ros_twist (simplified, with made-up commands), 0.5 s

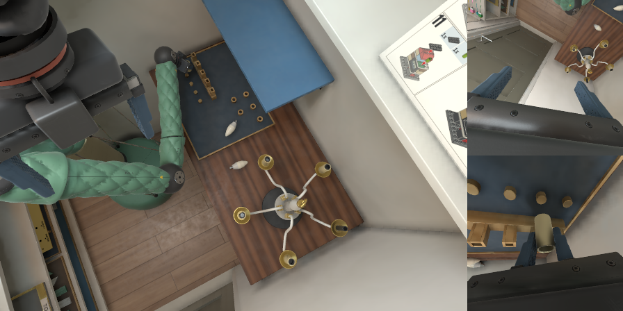R 485 350 93, 34 36 -87, -73 69 0, 28. L 464 -313 933, -6 -29 -96, 83 51 -20, 110. Base. Camera 601 -399 1215, 5 24 -97, 99 -11 2

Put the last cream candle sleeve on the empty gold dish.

right_twist: {linear: {x: 0.086, y: -0.234, z: 0.105}, angular: {x: 0.06, y: 0.05, z: -0.12}}
right_gripper: {position: 0.024}
left_twist: {linear: {x: 0.001, y: -0.007, z: -0.002}, angular: {x: 0.00, y: 0.00, z: 0.00}}
left_gripper: {position: 0.110}
cmd_vel: {linear: {x: 0.000, y: 0.000}, angular: {z: 0.000}}
